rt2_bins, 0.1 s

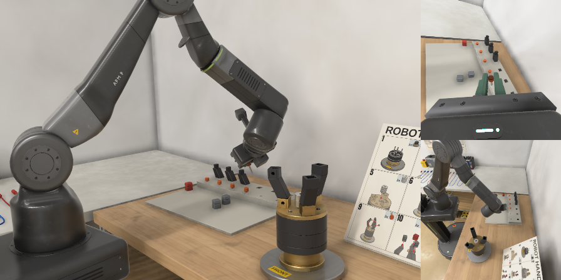R 610 -104 152, 56 65 -52, 83 -41 37, 13. Base. Camera -393 -896 466, 72 67 -19, 67 -74 -4

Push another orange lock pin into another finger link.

0 113 122 134 106 116 140 255 128 128 128
